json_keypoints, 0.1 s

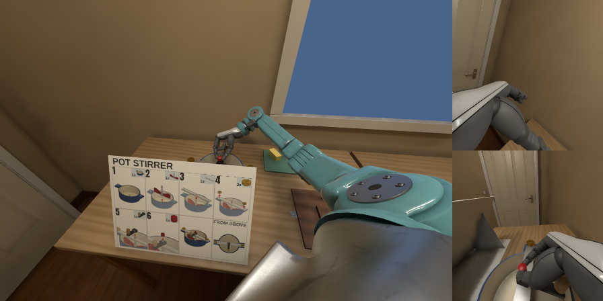R 496 -341 120, -34 63 -70, 88 47 0, 5, tips 15 31 124, 16 58 125, 6 45 63. L 531 160 523, 18 -88 -45, -98 -18 -3, 96, tips 15 12 123, 21 -106 124, 4 -106 125. Base. Head -40 40. Camera 116 -55 553, 58 -49 -64, -64 -76 0
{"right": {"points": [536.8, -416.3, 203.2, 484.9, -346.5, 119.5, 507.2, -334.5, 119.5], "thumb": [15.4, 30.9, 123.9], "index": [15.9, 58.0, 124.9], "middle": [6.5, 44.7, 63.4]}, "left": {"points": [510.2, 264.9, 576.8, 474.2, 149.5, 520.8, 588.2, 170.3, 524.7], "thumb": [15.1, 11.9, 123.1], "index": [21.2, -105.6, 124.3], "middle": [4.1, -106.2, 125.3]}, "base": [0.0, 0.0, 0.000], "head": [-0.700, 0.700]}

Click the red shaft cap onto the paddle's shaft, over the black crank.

{"right": {"points": [537.4, -416.1, 201.4, 487.5, -344.9, 118.1, 505.1, -335.4, 118.1], "thumb": [16.4, 40.6, 121.1], "index": [17.1, 48.6, 121.6], "middle": [6.4, 44.7, 63.2]}, "left": {"points": [510.1, 264.9, 576.9, 474.1, 149.4, 520.9, 588.1, 170.3, 524.8]}}
